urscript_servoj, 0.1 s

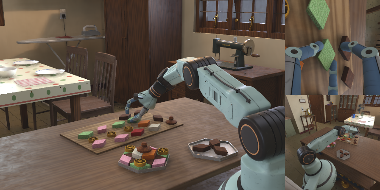R joints 126 77 41 55 54 -20, -401 -724 38, 21 -64 -74, -71 -62 33, 43, tips 0 -29 148, 24 13 146, -27 17 148. Torso joints 154. Base. Camera 846 243 551, -78 -57 -25, -59 81 -1
servoj([2.1970, 1.3378, 0.7143, 0.9526, 0.9353, -0.3517])
rq_move(178)
set_thumb([0.000, -0.029, 0.148])
set_index([0.024, 0.013, 0.146])
set_middle([-0.027, 0.017, 0.148])
set_torso([0.154])
set_base([0.000, 0.000, 0.0000])

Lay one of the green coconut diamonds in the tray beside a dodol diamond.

rq_move(206)
set_thumb([0.000, -0.025, 0.145])
set_index([0.021, 0.011, 0.144])
set_middle([-0.020, 0.010, 0.144])
set_base([0.000, 0.000, -0.0001])
